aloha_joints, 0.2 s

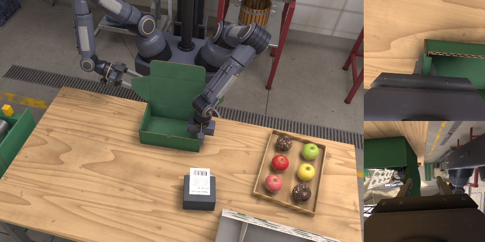R joints 36 31 1 124 43 66 20, 311 -162 145, 1 94 -35, -100 0 -3, 64. L joints 7 51 16 99 -50 44 45, 480 154 19, 1 1 -100, 0 -100 -1, 9. Torso joints 506. Base. Camera 1391 218 1246, -63 -10 -77, -18 98 2
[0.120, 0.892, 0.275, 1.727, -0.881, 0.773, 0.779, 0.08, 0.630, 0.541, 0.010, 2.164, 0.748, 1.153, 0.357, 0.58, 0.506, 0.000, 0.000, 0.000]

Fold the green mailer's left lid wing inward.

[0.118, 0.923, 0.266, 1.720, -0.890, 0.755, 0.785, 0.00, 0.628, 0.545, 0.010, 2.156, 0.748, 1.156, 0.361, 0.58, 0.505, 0.000, 0.000, 0.001]
